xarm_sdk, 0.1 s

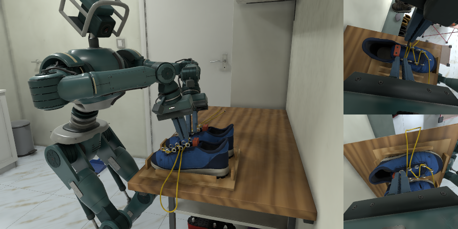R 509 -202 151, 22 21 -95, -96 -14 -25, 4. L 511 -129 145, 22 -55 -81, -97 -15 -17, 8. Base. Camera 795 -931 435, -39 88 -27, 92 40 -3
right.set_servo_cartesian([509.5, -201.6, 150.6, -165.3, 9.7, -79.0])
right.set_gripper_position(32)
left.set_servo_cartesian([511.3, -128.9, 145.3, -168.2, -34.6, -88.3])
left.set_gripper_position(64)
base.move(0.0, 0.0, 0.0)

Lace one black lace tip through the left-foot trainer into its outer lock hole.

right.set_servo_cartesian([511.3, -210.9, 150.5, -166.3, 15.6, -77.6])
right.set_gripper_position(1)
left.set_servo_cartesian([527.0, -139.1, 153.0, -176.5, -30.3, -83.0])
left.set_gripper_position(71)
